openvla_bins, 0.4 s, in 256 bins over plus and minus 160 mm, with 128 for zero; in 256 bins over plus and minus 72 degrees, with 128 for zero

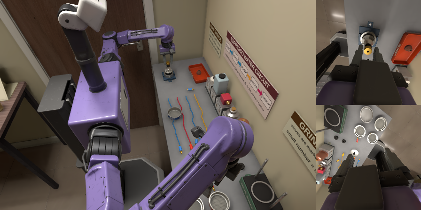R 165 207 563, 9 68 73, -69 57 -45, 94. L 67 -282 1304, 9 68 73, 99 -13 0, 33. Base. Camera 888, -9 -68 -73

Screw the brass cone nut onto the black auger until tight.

128 128 128 128 128 128 255 128 128 129 128 126 126 0 128 128 128
